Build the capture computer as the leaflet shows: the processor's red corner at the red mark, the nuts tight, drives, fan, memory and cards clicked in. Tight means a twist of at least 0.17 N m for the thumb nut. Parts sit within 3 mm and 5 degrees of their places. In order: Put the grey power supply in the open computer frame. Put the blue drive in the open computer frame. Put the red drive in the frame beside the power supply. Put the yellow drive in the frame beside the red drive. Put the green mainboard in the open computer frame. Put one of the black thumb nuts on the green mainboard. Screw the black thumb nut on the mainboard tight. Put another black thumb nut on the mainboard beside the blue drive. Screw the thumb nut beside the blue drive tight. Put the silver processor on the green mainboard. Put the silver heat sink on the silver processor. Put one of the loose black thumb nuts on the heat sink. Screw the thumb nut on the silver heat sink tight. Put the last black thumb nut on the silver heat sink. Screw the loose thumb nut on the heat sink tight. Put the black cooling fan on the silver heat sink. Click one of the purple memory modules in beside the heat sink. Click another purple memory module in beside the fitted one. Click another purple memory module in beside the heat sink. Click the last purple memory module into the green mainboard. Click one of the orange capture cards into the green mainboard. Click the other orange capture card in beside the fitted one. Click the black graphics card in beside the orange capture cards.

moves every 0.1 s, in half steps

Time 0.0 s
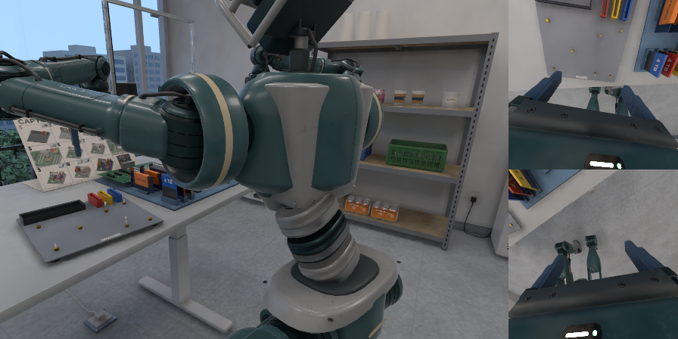C516 R507533494501600501575499566110e578490509 L398547445500600500575500567110e400504371

L500500500500500500460
R512506511500504500500 L500500500500506500460
R533512526500508500500 L500500500500512500460
R552520541500514500500 L500500500500518500462
R565524548500520500500 L500500500500520500500
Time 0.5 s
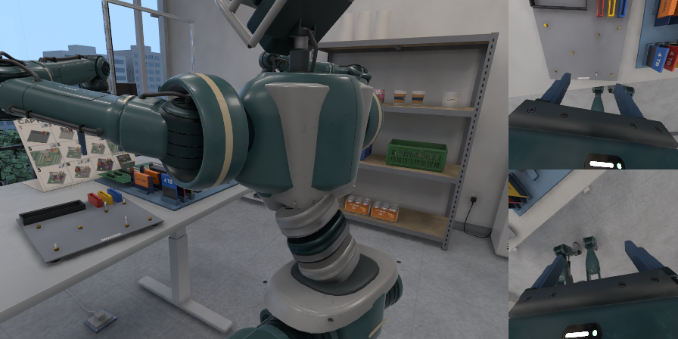C516 R513536499501600501579499562110e586495508 L398547445500600500580500560079e400504371

R574528550500526500500 L500500500500518500500
R583530550500530500500 L500500500500518500500
R588530543500532500500 L500500500500520500500
R588528535500534500500 L500500500500520500500
R588526529500536498500 L500500500500518500500
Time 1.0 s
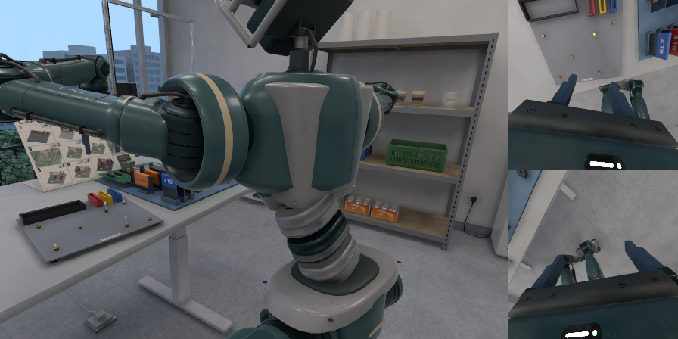C516 R538545511500600500594500534110e607509500 L398547445500600500590500543059e399505371

R587526523500536498500 L500500500500518502500
R587528514500536498500 L500500500500520502500
R587526506500536500500 L502500500500520500500
R588526500500536500500e550560438 L500500500500518500500
R588528492500536500500e547558431 L500500500500518500500e500496498
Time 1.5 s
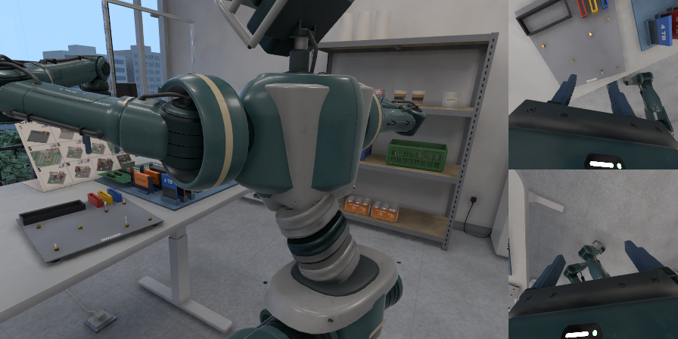C516 R562552513500600500600500500110e623524485 L398548445499600500597501526059e399505372

R588528484500536500500e545542420 L500500500500520500500
R591528478500534498500e546522408 L500498500500520500500
R589528472500532498500e547504396 L500500500500518500500
R584528466500528500500e540488390 L500500500500518500500
R576526466500524500500e531476394 L500500500500518500500
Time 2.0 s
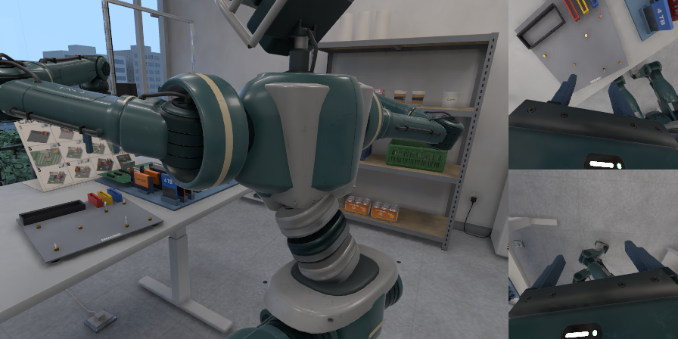C516 R586560506500600500595500469110e636529458 L398547445500600500600500508059e399505372

R563522468500518500500e520470408 L500500500500518500500
R550516473500514500500e511470427 L500500500500518500500
R540514477500510500500e506468438 L500500500500520500500
R526508484500506500500e501476461 L500500500500514500500
hold
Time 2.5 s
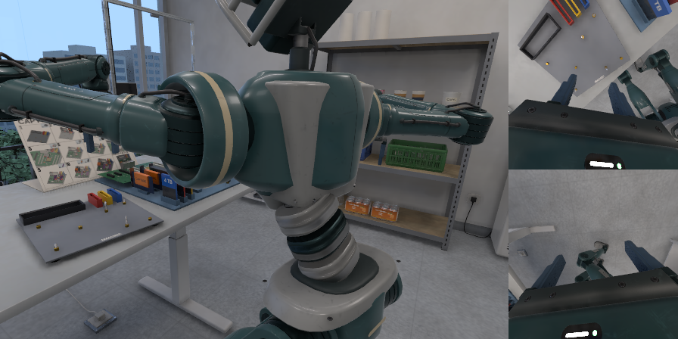C516 R597563499500600500592500460110e639522438 L398547445500600500600500493059e399504372

R500502500
L500502500500500500500
R500500500
B502498496
B507493485
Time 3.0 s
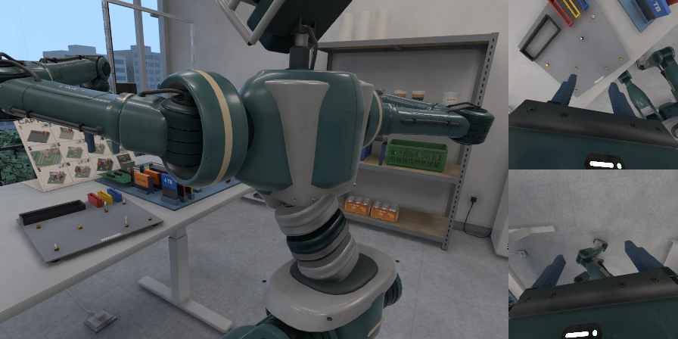C516 R598563499500600500591500460110e639521438 L398547446500600500600500492059e399504372

B515486471
B522480457
B526474446
B530470437
B533467431
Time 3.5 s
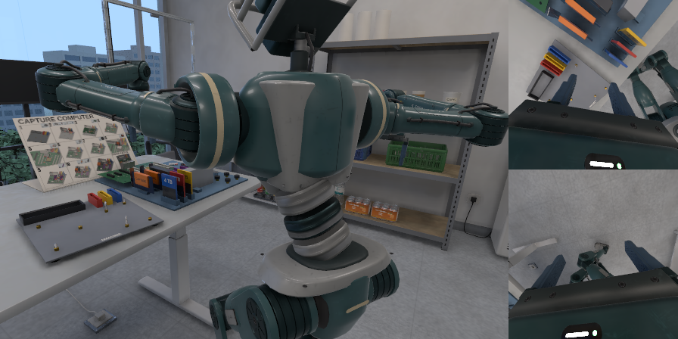C516 R620563502500600500582500442110e647522435 L414547490500600500596500473059e399504411

B534466429
B534465429
B532467433
B529470438
B525476448
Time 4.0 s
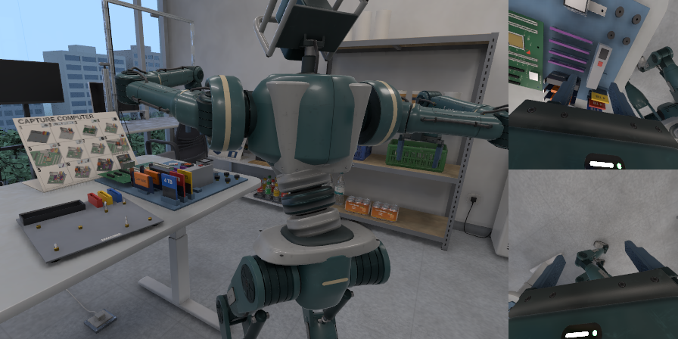C516 R648564500499600500564500423110e658522427 L446548540499600500586500449059e413504469

B519482461
B513488473
B505495488
hold
hold
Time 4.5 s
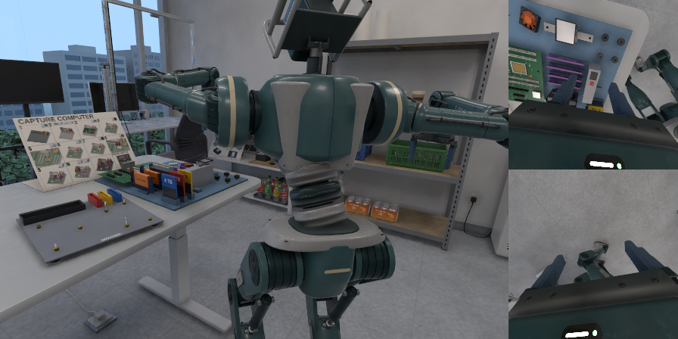C516 R655563498500600500559500419110e661522424 L456547551499600500583500444059e420504487

hold
hold
hold
hold
L491518486
L482538471
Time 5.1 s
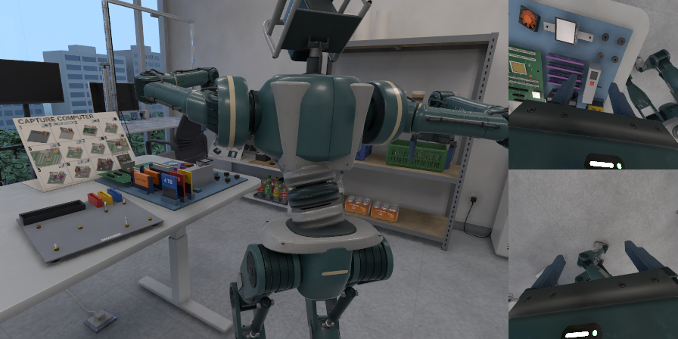C516 R655564498500600500559500419110e661521424 L455549550499600500583500444059e419505485

L475552459
L474556455
L472560452
L474560455
L475554457
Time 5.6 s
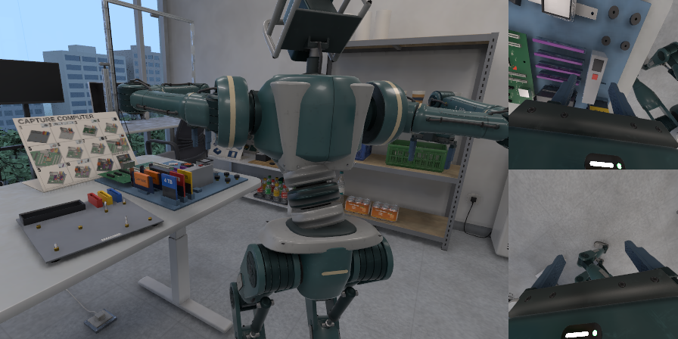C516 R655564498500600500559500419110e661521424 L448565538500600500583500444059e411512473

L480544464
L482538471
L487530478
L493516488
hold
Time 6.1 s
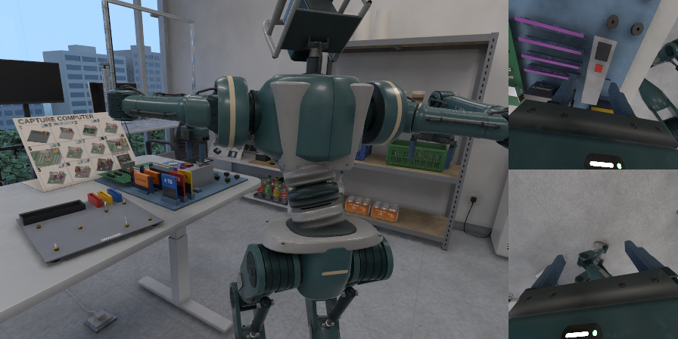C516 R655564498500600500559500419110e661522424 L444574531500600500583500444059e408516465

hold
hold
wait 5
L503520495500498498500
L506540491e499506494
L504552493e500506500
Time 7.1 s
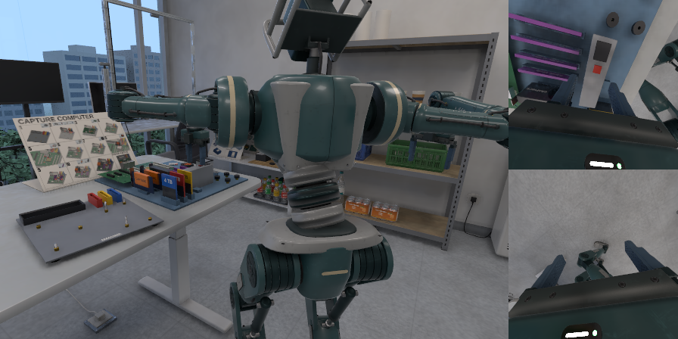C516 R655564498500600500559500419110e661522424 L444577530500600500583500444059e407517465

L502552500502500500500
L500546500
L500532500
L500516500
hold
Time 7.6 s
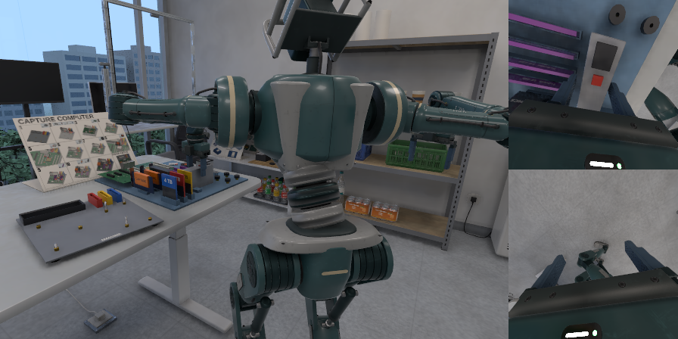C516 R655564498500600500559500419110e661521424 L445588530500600501583500444059e408519465

hold
hold
L500498500500500500460
L500500500500500500460
L500500500500500500460
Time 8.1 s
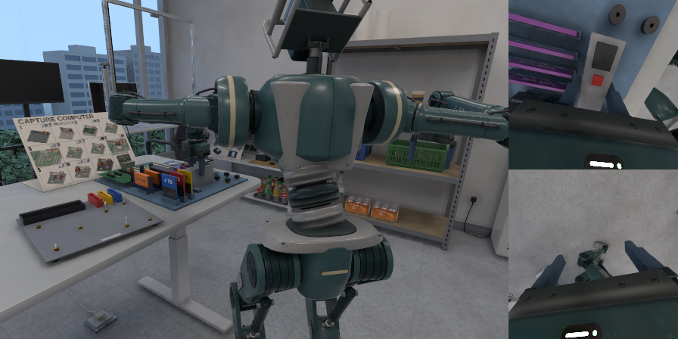C516 R655564498500600500559500419110e661521424 L445588530500600501583500444041e408519465

L500500500500500500460
L500500500500500500490
L500500500500500500490
L500500500500500500490
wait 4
L498478500
L498456500
L498432500500498500500
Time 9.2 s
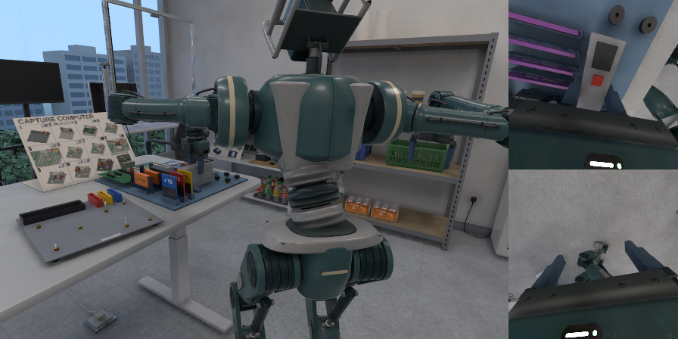C516 R655564498500600500559500419110e661521424 L444584529500600500583500444040e407518465

L497412497
L491402494500496500500
L488398491502494500500
L483416486502490500500
L476436480500486500500
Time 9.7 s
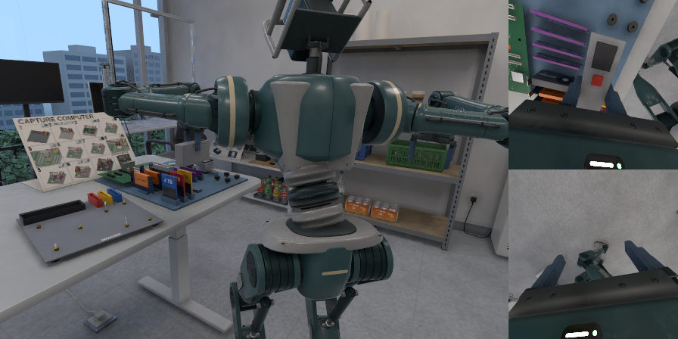C516 R655564498500600500559500419110e661521424 L442562528500600501585500448040e406513461

L462462468500476500500
L447480457500464500500
L436492450500454500500
L432498447500446500500
L436502448500444500500
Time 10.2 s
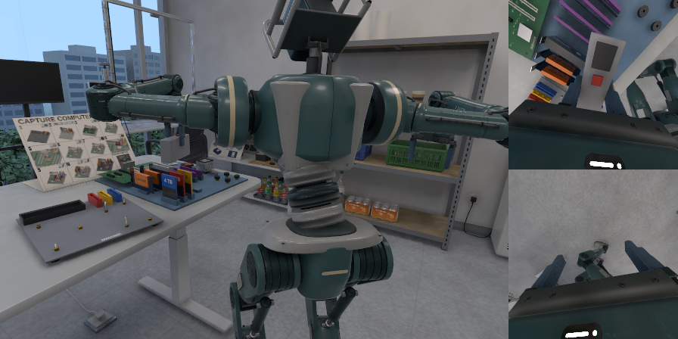C516 R655563498500600500559500419110e661521424 L427556516500600501599500483040e404514445

L438500448500442500500
L441500453500442500500
L445500456500444500500
L447500457500444500500
L448498457500444500500
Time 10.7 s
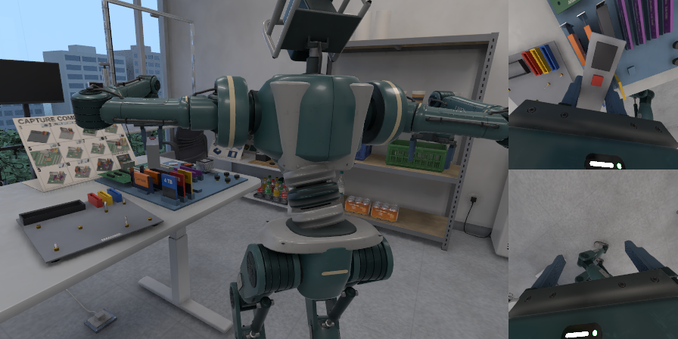C516 R655563498500600500559500419110e661521424 L411558503500600501593500537040e405517428

L450500459498444500500
L450504459498444500500e509510461
Re498504500 L450506459500444500500e509514463
L450506459500444502500e510514465
L451508462500444500500
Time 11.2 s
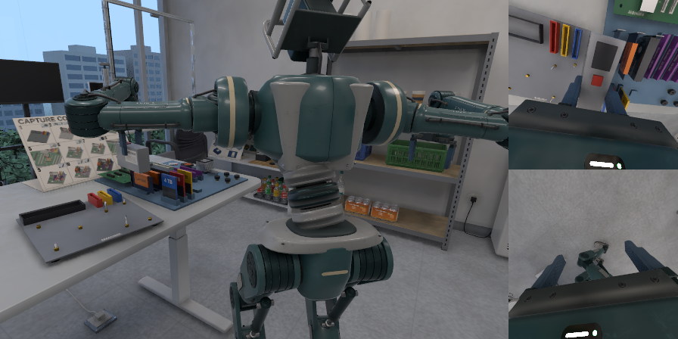C516 R655563498500600500559500419110e661522424 L397560491500600500560500580040e407519418

L450510459500442500500
L450508459500444500500
L450508459500444500500
L448508459500444500500
L447508457500442500500
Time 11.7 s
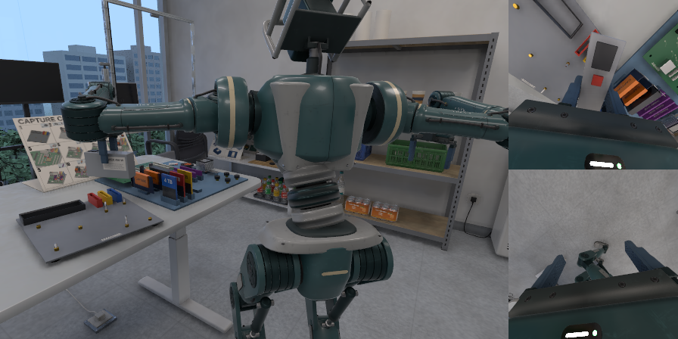C516 R655563498500600500559500419110e661522424 L384563481500600500515500599040e410520411

L447510457500444500500e508508485
L445510454500444502500e508512485
L441510453500444502500
L438512448500444500500
L435514446500446500500
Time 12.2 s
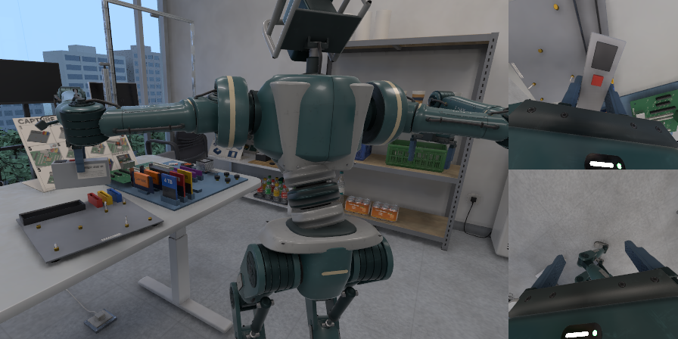C516 R655564498500600500559500419110e661522424 L366568467500600500456500590040e411522408

L433514445500448500500
L440518451500458500500
L450524461500470502500
L465526473500480502500
L477524482500488500500
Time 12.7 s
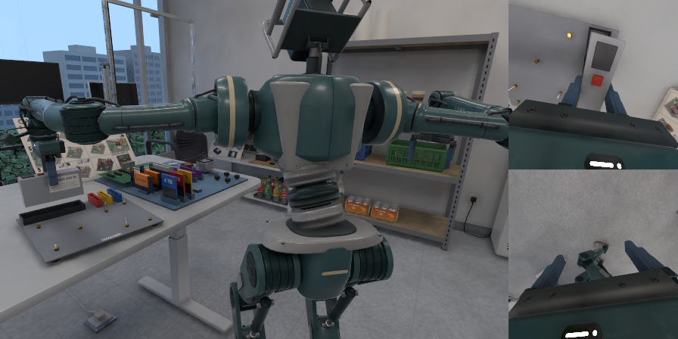C516 R655563498500600500559500419110e661522424 L351575455500600500427500568040e411521409

L488512491
hold
L502494500
hold
hold
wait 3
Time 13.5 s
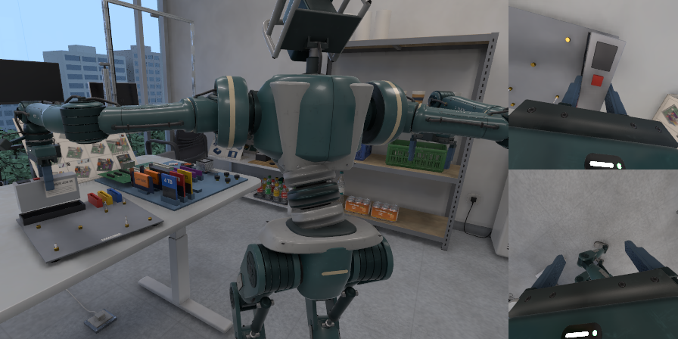C516 R655563498500600500559500419110e661522424 L350577454500600500426500567040e410521409

hold
L502496500500498500500
L504500499
L506504499
L506504499
L504504499
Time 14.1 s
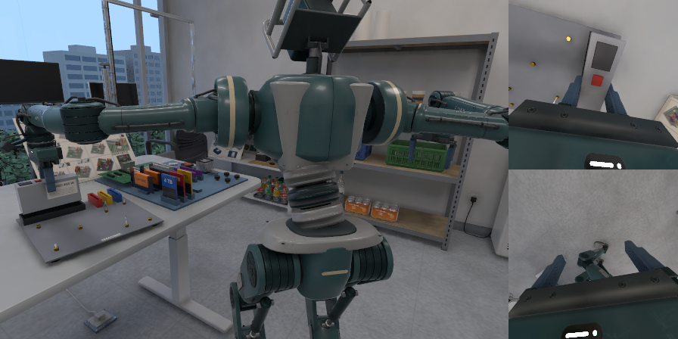C516 R655563498500600500559500419110e661522424 L351579454500600500425500566040e411521409

L502506500
L500506500
L500504500
L502504500
L502504500
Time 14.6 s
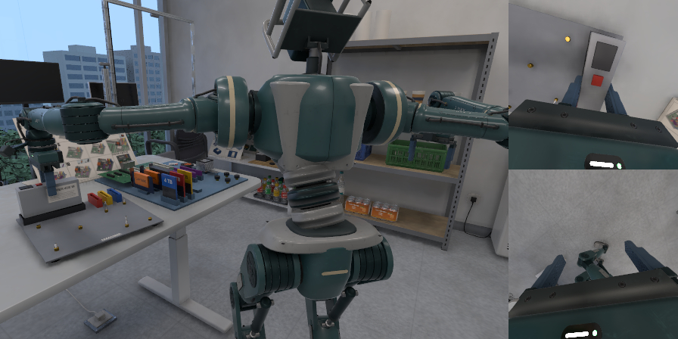C516 R655563498500600500559500419110e661522424 L351582453500600500425500566040e411521409

L500504500
L500504500
L502506500e502508499
L502506500
L500504500
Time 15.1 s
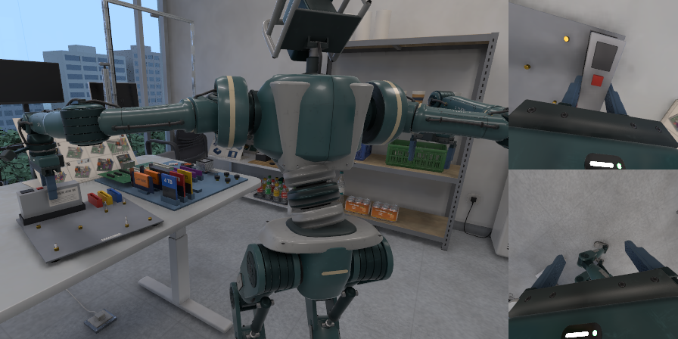C516 R655563498500600500559500419110e661522424 L351585453500600500425500566040e411522409

L500504500
L502504500
L502502500
L500500500
L500502500
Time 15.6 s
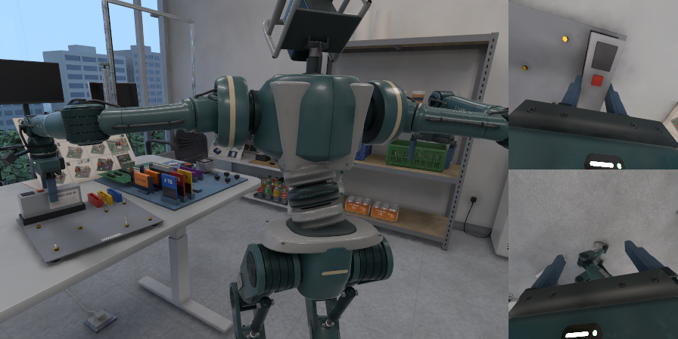C516 R655564498500600500559500419110e661522424 L351587454500600499425500566040e411522409

L500504500
hold
hold
L500502500500500500512
L500500500
hold
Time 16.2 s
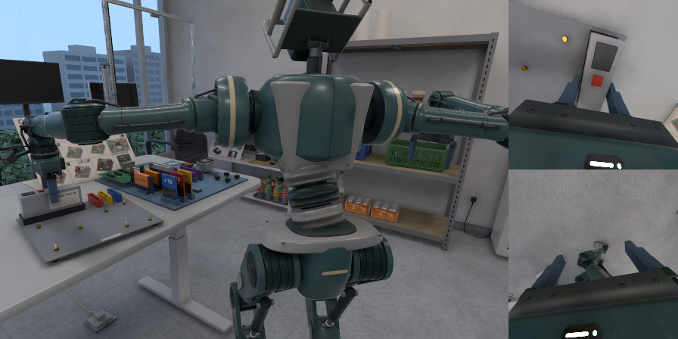C516 R655564498500600500559500419110e661522424 L351587454500600499425501566047e410522409

L502494500
L503470503
L507446504
L515438506500504500500
L525442508500508500500
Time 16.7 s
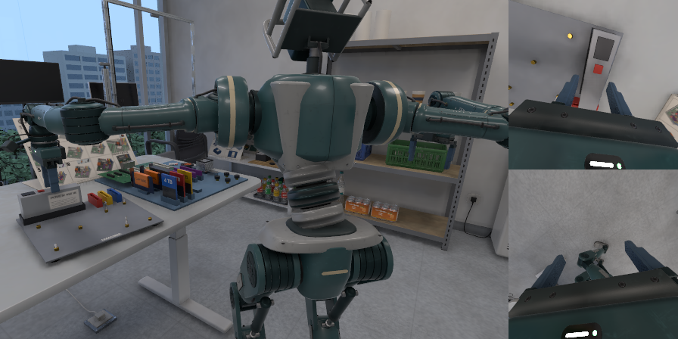C516 R655564498500600500559500419110e661522424 L353577455499600499426500567052e411522408

L543460516500516500500
L560476524498524500500
L571490529498530500500e510512482
L575498532500536498500e510508482
L571500529500538498500e510506484
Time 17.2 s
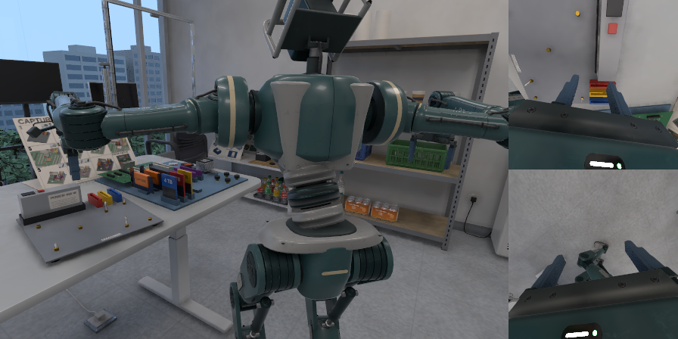C516 R655564498500600500559500419110e661522424 L369571461499600499444500583052e414523402

L566500526500538498500
L561500527500538498500
L560500526500536498500
L560500524500536500500
L558500524500538500500
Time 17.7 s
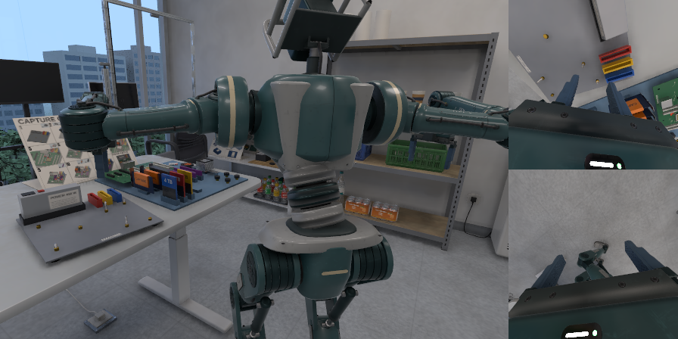C516 R655564498500600500559500419110e661522424 L386571468499600499476501597052e416523400

L558500524500538498500
L558498524500538498500e496504509
L556498524500536500500e496508507
L558500526500536500500
L562500525500538498500
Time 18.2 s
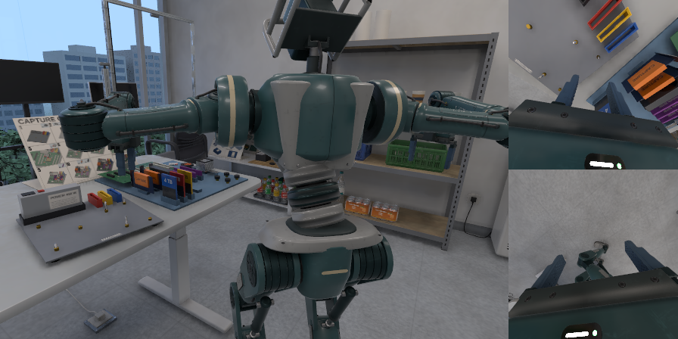C516 R655563498500600500559500419110e661521424 L402571475499600500512501599052e415523402

L564500525500538498500
L567500528500538498500
L571500531500536498500
L571500529500532500500
L566498526500528500500e483498539
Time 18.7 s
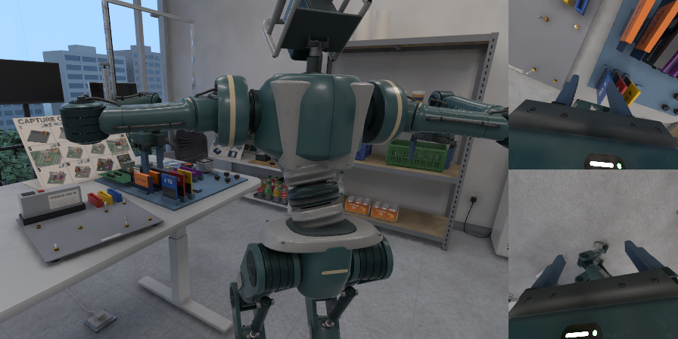C516 R655564498500600500559500419110e661521424 L421571483499600500545500589052e411521409

L554498523500522498500
L543500518500514498500
L524500510
L508500502500502500500
L500500500
